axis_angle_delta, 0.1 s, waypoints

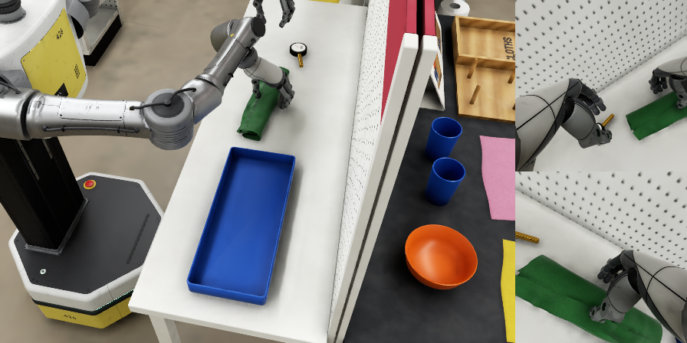R 629 203 28, -1 12 -99, 100 -9 -2, 60, tips 12 13 134, 25 89 135, 7 89 136, -12 89 131. L 597 388 153, 7 -11 -99, -99 6 -8, 40, tips 14 -23 134, 24 -79 135, 6 -79 135, -11 -79 131. Base. Camera 812 -878 988, -13 63 -76, 98 20 0

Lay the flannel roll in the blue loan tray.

right position: 0.0 0.0 -0.5; rotation: 0.43 -0.79 -0.43 0.2; gripper: 6.0; thumb: 0.1 0.1 0.1; index: 0.0 0.0 0.0; middle: 0.0 0.0 0.0
left position: 0.2 0.4 0.2; rotation: 0.77 0.58 0.27 0.2; gripper: 4.0; thumb: 0.0 0.0 0.0; index: 0.0 0.0 0.0; middle: 0.0 0.0 0.0; ring: 0.0 0.0 0.0
base: 0.0 0.0 0.0
